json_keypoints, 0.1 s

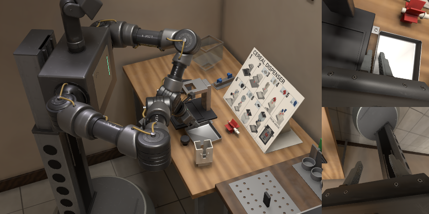R 281 -115 184, -46 28 -85, -52 -85 0, 68. L 480 169 33, 50 29 -82, 50 -86 0, 18. Base. Camera 597 -1283 1342, -14 76 -64, 99 14 -5
{"right": {"points": [336.1, -147.7, 285.5, 304.3, -77.0, 183.8, 258.6, -152.2, 184.0]}, "left": {"points": [420.7, 134.9, 131.6, 489.9, 152.7, 33.3, 470.8, 185.5, 33.2]}, "base": [0.0, 0.0, 0.000]}

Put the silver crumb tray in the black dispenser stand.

{"right": {"points": [335.6, -148.1, 285.6, 303.8, -77.4, 183.9, 258.1, -152.6, 184.0]}, "left": {"points": [424.2, 136.9, 120.5, 493.3, 155.3, 22.3, 474.0, 188.0, 22.1]}, "base": [-0.2, 0.0, 0.000]}
